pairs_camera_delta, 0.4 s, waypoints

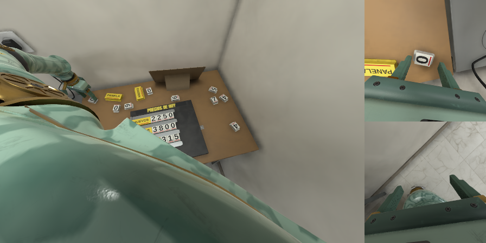R 270 585 660, 32 63 71, -31 78 -55, 110. L -556 -147 725, 0 46 89, -96 -24 12, 63. Base. Head 32 63. Camera 1415, 0 -45 -89

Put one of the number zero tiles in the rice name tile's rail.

R: position x=+0 y=+0 z=+0 | L: position x=+4 y=+8 z=+9 rotation rx=+0.0 ry=+0.1 rz=+0.1 | base forward=+0 left=+0 turn_left=+0.0
